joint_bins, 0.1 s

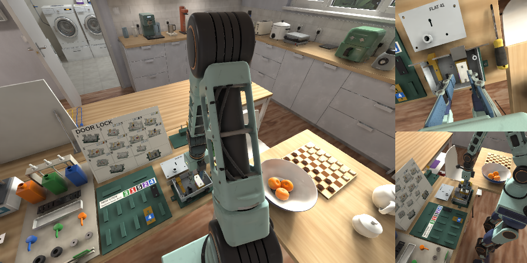R joints 8 31 1 133 -2 16 -13, 368 -44 86, -1 0 -100, 12 -99 0, 38. Torso joints 430. Base. Camera -4 103 771, 67 -27 -69, -37 -93 0

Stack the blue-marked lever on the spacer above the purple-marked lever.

116 126 127 131 130 127 137 87 128 128 128 128
